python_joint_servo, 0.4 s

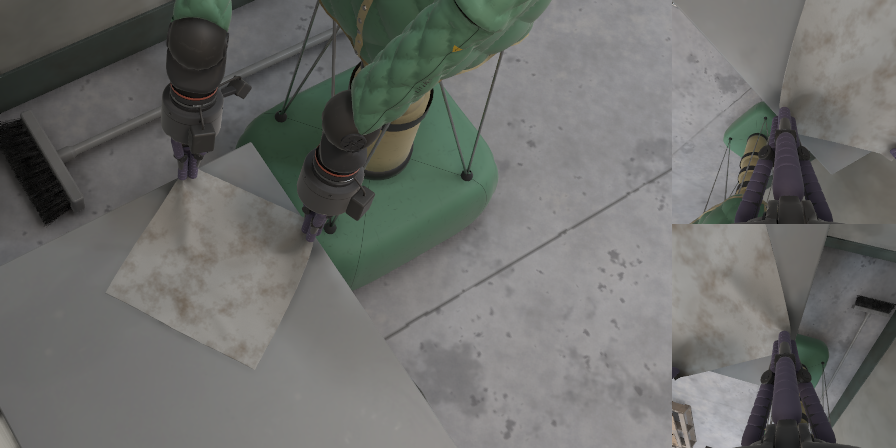R joints -28 55 17 77 -27 28 5, 566 163 877, 18 20 -96, 70 -71 -1, 4. L joints 20 7 42 98 -60 22 113, 460 336 878, 19 9 -98, 97 -17 17, 4. Torso joints 253. Camera 919 802 2252, -32 -30 -90, -83 54 12
right.servo_j([-0.489, 0.956, 0.300, 1.344, -0.476, 0.488, 0.093])
right.gripper.move(0.004)
left.servo_j([0.349, 0.128, 0.741, 1.719, -1.043, 0.393, 1.970])
left.gripper.move(0.004)
torso.move(0.253)

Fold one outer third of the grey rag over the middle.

right.servo_j([-0.451, 0.985, 0.251, 1.298, -0.216, 0.560, 0.072])
right.gripper.move(0.000)
left.servo_j([0.397, 0.242, 0.534, 1.751, -0.595, 0.427, 1.735])
left.gripper.move(0.000)
